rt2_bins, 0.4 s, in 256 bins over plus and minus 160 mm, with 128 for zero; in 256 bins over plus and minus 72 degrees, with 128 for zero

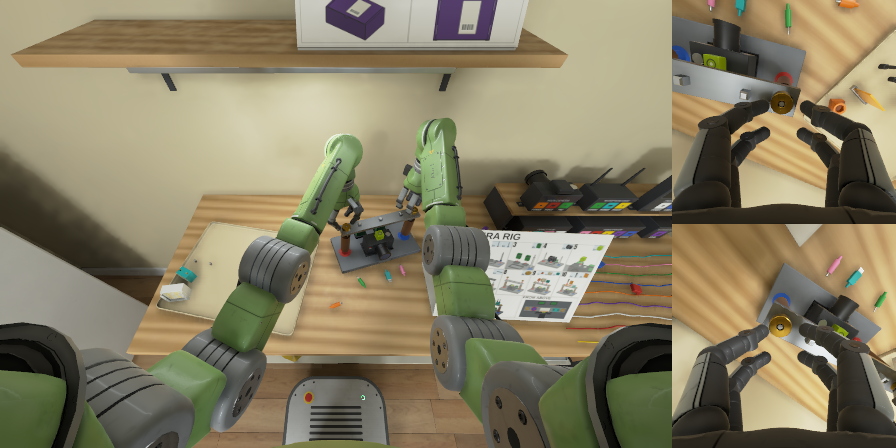R 646 -247 1032, 0 2 -100, -75 67 1, 33, tips 18 -24 146, 18 25 147, -18 24 146, -18 -24 146. L 579 -22 1030, -1 -2 -100, -48 88 -1, 33, tips 18 25 146, 18 -24 146, -18 -24 146, -18 24 146. Base. Head 0 52. Camera 111 -1 1616, 61 0 -79, 0 -100 0

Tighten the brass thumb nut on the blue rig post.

0 118 131 128 129 127 212 188 128 128 128 128 128 128 128 128 128 128 128 128 119 134 128 128 128 212 188 128 128 128 128 128 128 128 128 128 128 128 128 128 128 128 128 128
